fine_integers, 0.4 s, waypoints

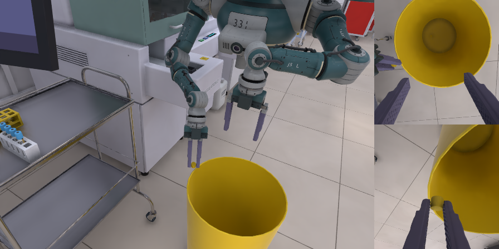R 361 -33 632, 38 21 -90, -48 88 0, 19. L 342 102 822, 0 0 -100, 0 100 0, 80. Camera 937 233 1250, -72 -38 -58, -49 87 5
36090,-3313,63180,-6712,26156,1473,1878,34213,10241,82237,7,-31410,-11,8000

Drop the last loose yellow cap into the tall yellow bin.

31971,3642,57904,-7985,25912,1733,0,34210,10257,82238,7,-31411,5,8000
